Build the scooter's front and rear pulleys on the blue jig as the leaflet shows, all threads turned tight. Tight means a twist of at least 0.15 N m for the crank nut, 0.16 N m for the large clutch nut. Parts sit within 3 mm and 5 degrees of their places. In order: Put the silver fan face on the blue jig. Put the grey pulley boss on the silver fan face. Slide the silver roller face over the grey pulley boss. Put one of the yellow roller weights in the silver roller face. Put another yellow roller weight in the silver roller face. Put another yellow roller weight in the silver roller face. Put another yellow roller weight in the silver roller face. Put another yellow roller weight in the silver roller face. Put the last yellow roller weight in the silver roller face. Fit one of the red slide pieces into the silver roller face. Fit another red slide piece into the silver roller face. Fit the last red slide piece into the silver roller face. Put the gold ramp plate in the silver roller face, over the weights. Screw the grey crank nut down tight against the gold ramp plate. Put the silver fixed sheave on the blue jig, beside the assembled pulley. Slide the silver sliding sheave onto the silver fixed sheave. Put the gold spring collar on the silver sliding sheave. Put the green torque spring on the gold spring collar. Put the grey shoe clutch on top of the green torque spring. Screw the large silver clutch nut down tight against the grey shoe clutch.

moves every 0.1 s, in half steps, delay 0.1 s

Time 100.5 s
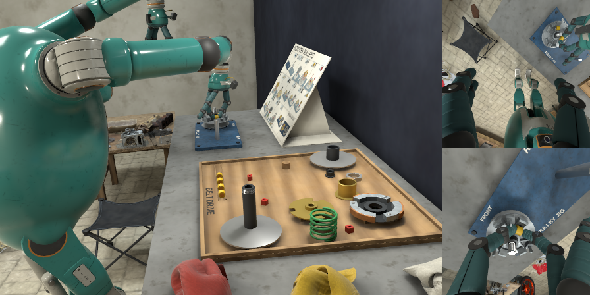C520 R489595596489599497430490429049t500492644i512602630m488516646e485534524 L443540617499600500565501424126t500575645i512426647m488426647e375507633

hold
R501500499t500499501m500502500
hold
hold
Rm500502499
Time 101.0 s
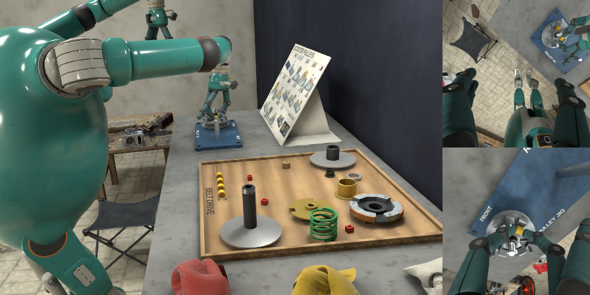C520 R489595596489599497430490429051t500492645i512602630m488518647e485534524 L443540617499600500565501424126t500575645i512426647m488426647e375507633

hold
Rm500502499
Rm500503500
Rm500503501
hold
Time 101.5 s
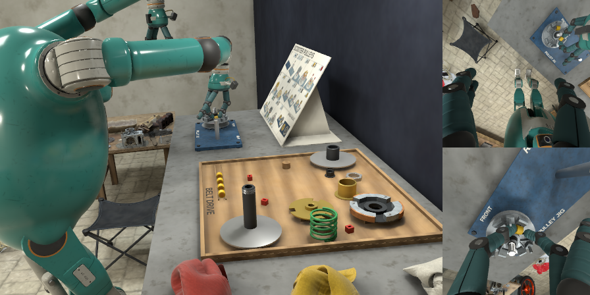C520 R489595596489599497430490429052t500492645i512602630m488521646e485534524 L443540617499600500565501424126t500575645i512426647m488426647e375507633

hold
R501478501
R501456499
R501444490500492500500
R499448477500484500500
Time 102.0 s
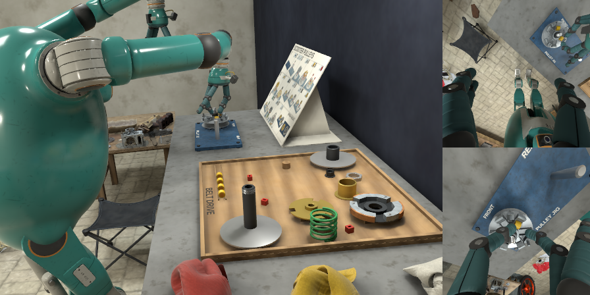C520 R490589596489599497431490429053t500491646i512602630m488522647e485531524 L443540617499600500565501424126t500575645i512426647m488426647e375507633

R500468453501476499500
R499490428501470499500
R500500412501468499500
R500500409501466499500
R500502409500466500500
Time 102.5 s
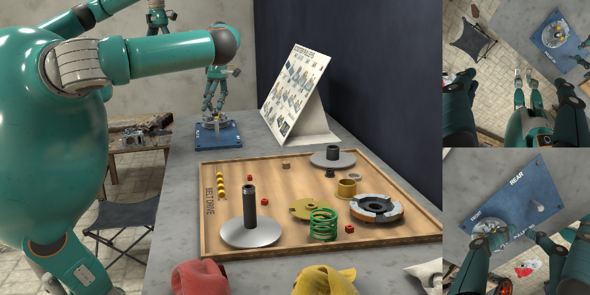C520 R490583578492600496451493413054t500491646i512602630m488522647e495527508 L444540617499600500565501424126t500575645i512426647m488426647e375507633

R500504409499466499500
R500508412500466497500
R500510412501466499500
R502514411500466500500e515492415
R502516411500466500500
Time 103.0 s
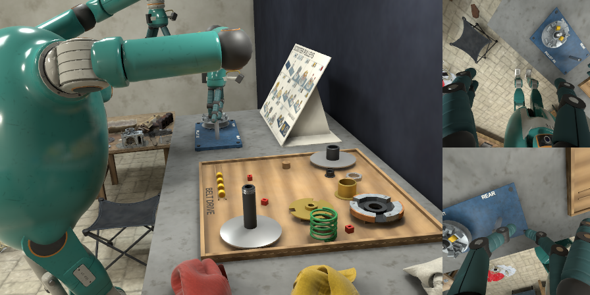C520 R490585553496600495482495402054t500491646i512602630m488522647e503527484 L443540617499600500565501424126t500575645i512426647m488426647e375507633

R502516411501466499500
R502514414503468500500
R502516411501468501500
R502516411501466499500
R502512411501466499500
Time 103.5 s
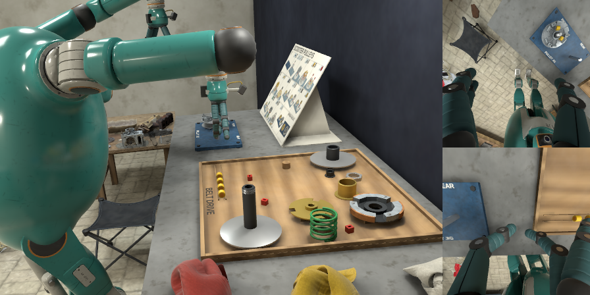C520 R491590529498600496514497401054t500491646i512602630m488522647e503525459 L443540617499600500565501424126t500575645i512426647m488426647e375507633

R502510411503466500500
R502508411503466500500
R503508409501466499500
R502510411500466500500
R502514416501468501500
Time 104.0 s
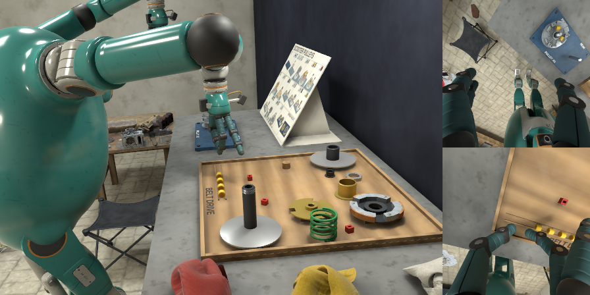C520 R491592504500600498545499411054t500491646i512602630m488522647e494518434 L443540617499600500565501424126t500575645i512426647m488426647e375507633

R501522438501474501500
R500526462500482500500
R501524482500490500500
R501520496500496500500
hold
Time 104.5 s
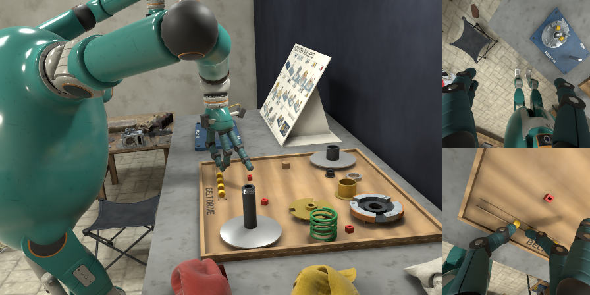C520 R491598491500600500561500421054t500491646i512602630m488522647e485512422 L443540617499600500565501424126t500575645i512426647m488426647e375507633

R500504500500500500500
R500500500
hold
Rt500492500m500494500
Rt500493500
hold
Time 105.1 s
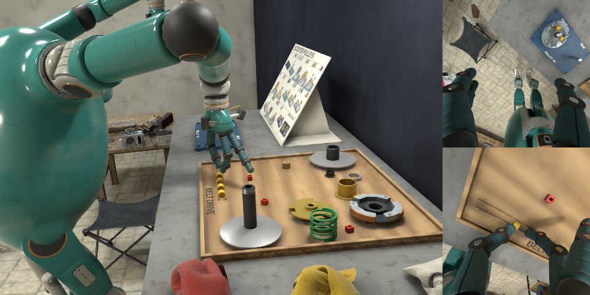C520 R491599492499600500561500421056t500488646i512602630m488520647e485512423 L443540617499600500565501424126t500575645i512426647m488426647e375507633

hold
hold
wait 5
R500512500500502500500
R499522501500506500500
R499520501
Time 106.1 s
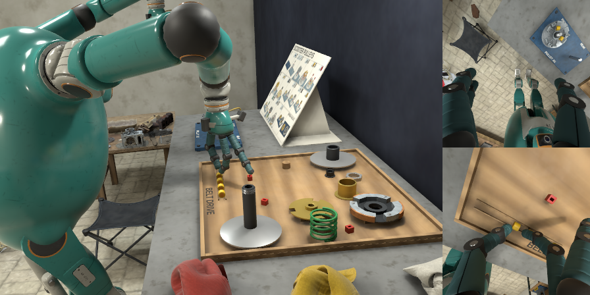C520 R491601492499600500560500420057t500485646i512602630m488516647e486513423 L443540617499600500565501424126t500575645i512426647m488426647e375507633

R501514501
R501510499
R500508497
hold
hold
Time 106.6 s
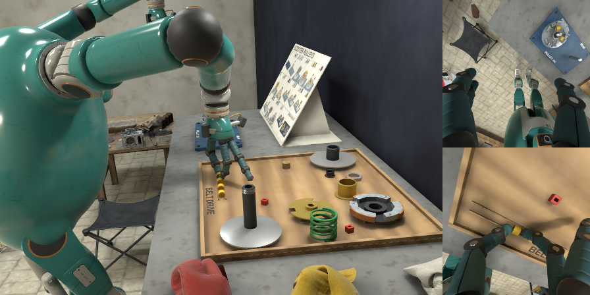C520 R491604492499600500559500419057t500485646i512602630m488516647e487515424 L443540617499600500565501424126t500575645i512426647m488426647e375507633

Rm500498501
Rt500505499m500495498
hold
Rt500504499
hold
Rt500502499m500497499
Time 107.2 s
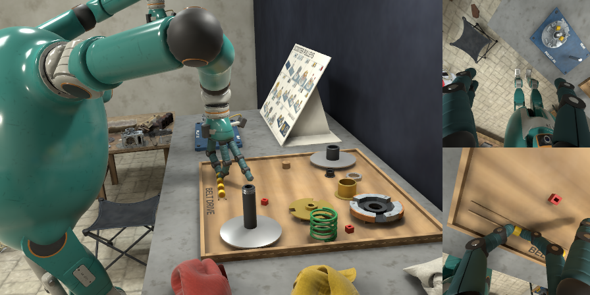C520 R491604492499600500559500419053t500488645i512602630m488513645e487515424 L443540617499600500565501424126t500575645i512426647m488426647e375507633

Rt500503499
Rm500496499
hold
hold
R500476500
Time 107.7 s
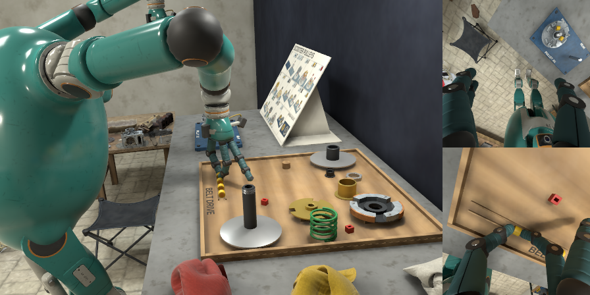C520 R491604492499600500559500419052t500488645i512602630m488513646e487515424 L443540617499600500565501424126t500575645i512426647m488426647e375507633

R499454504
R497450527500504500500
R496458554500506500500
R494472579500506500500e546526560
R493482598499508501500
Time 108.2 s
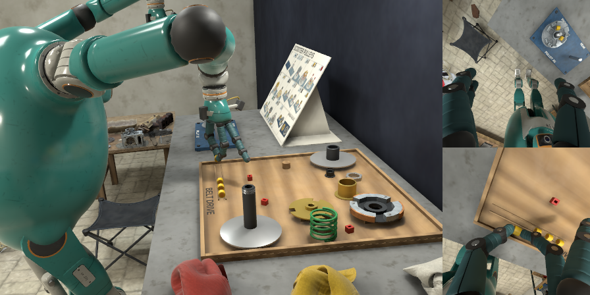C520 R491594500500600500556500417052t500488645i512602630m488513646e488514426 L443540617499600500565501424126t500575645i512426647m488426647e375507633

R492486605499508501500
R489492605500508500500
R492486605501508499500
R490482604500510500500
R490480604500510500500
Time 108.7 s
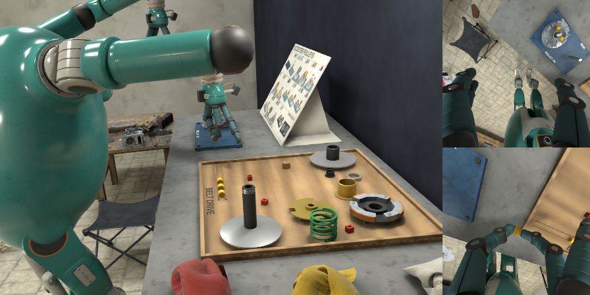C520 R488589528500600499550499413052t500488645i512602630m488513646e501524452 L443540617499600500565501424126t500575645i512426647m488426647e375507633

R490480604500508500500
R492480602500508500500
R492480602501508499500e496496603
R490480604501508499500
R490482604500508500500
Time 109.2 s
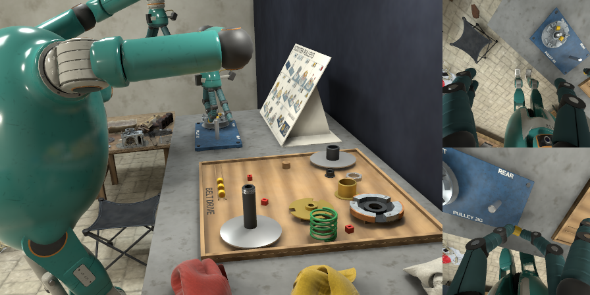C520 R486584557500600498542499409052t500488645i512602630m488513646e503527482 L443541617499600500565501424126t500575645i512426647m488426647e375507633

R493482603501508499500
R492488602501508499500
R490490604500508500500
R492490605500508500500
R493494603501508499500
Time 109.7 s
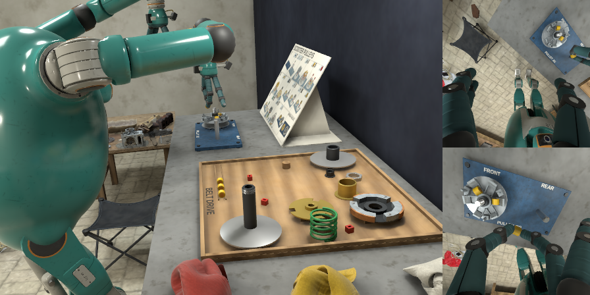C520 R483580586499600497535498406052t500488645i512602630m488513646e494526510 L443540617499600500565501424126t500575645i512426647m488426647e375507633

R494500596501508499500
R496520568501506499500
R498540540501504499500
R502550516
R502548504
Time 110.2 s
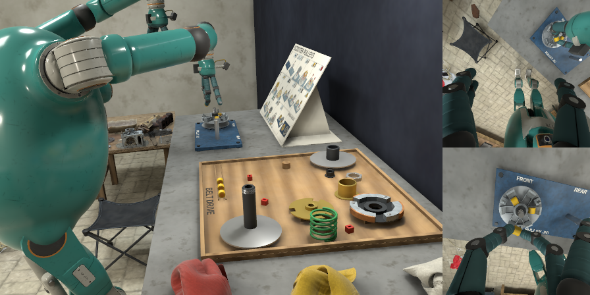C520 R481585605499600497530497405052t500488645i512602630m488513646e478527531 L443540617499600500565501424126t500575645i512426647m488426647e375507633

R501536501
R500524500
hold
R501502499
hold
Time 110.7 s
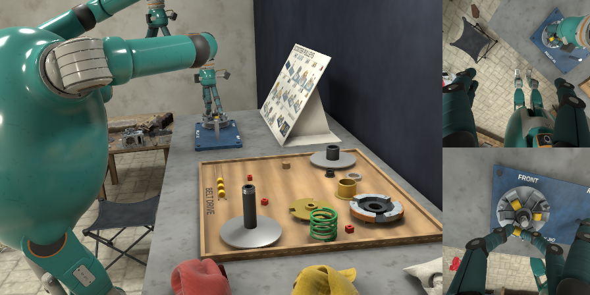C520 R482592605500600498530498405052t500488645i512602630m488513646e478532532 L443540617499600500565501424126t500575645i512426647m488426647e375507633

hold
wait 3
R501506501496498502500
R502512504492496503500
R500514503493496502500
R499512501
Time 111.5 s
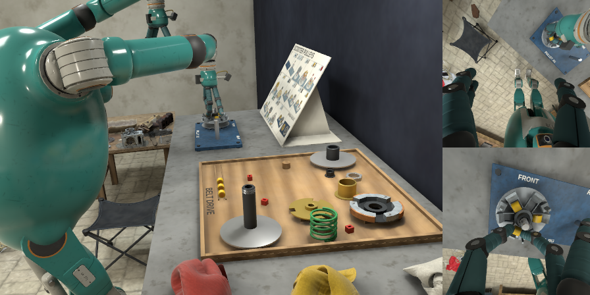C520 R482594605498600494532495405052t500488645i512602630m488513646e475532534 L443540617499600500565501424126t500575645i512426647m488426647e375507633

hold
hold
hold
hold
hold
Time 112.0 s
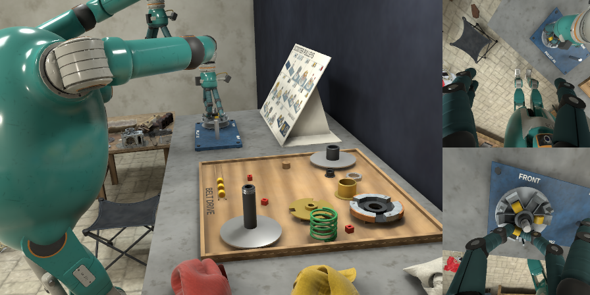C520 R482595605498600493532494405052t500488645i512602630m488513646e474533535 L443540617499600500565501424126t500575645i512426647m488426647e375507633

Rt500500501m500502499
Rt500501500
hold
Rt500502499m500502500
Rm500503501
hold
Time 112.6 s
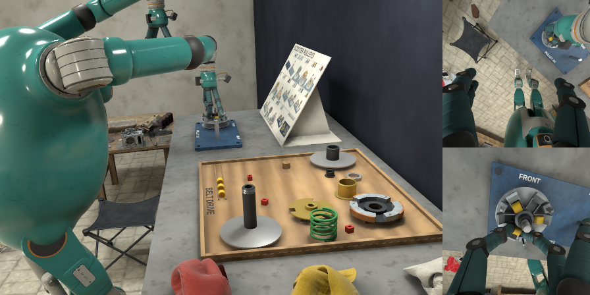C520 R482595605498600493532494405053t500489645i512602630m488516645e474533535 L443540617499600500565501424126t500575645i512426647m488426647e375507633

hold
Rt500499500
hold
hold
R501482501t500499501
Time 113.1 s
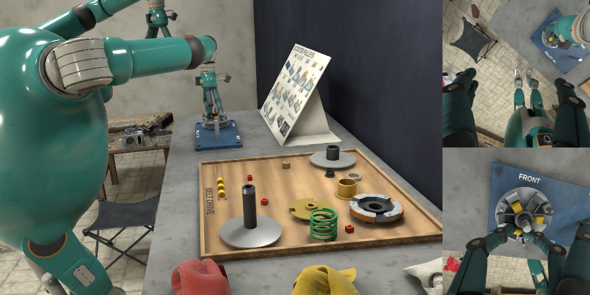C520 R482595605498600493532494405054t500489645i512602630m488518646e474533535 L443540617499600500565501424126t500575645i512426647m488426647e375507633

R501464501
R500452500m500500501
R497452500
R499468501
R500490500
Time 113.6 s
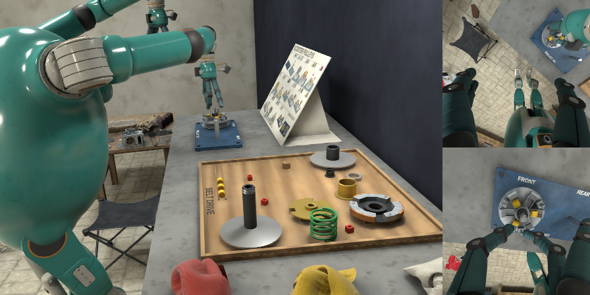C520 R482585606498600494532494405055t500488646i512602630m488518646e474528535 L443540617499600500565501424126t500575645i512426647m488426647e375507633

hold
hold
Rt500497500i500498502m500512500
Ri500491508m500518502
Ri500483513m500523503
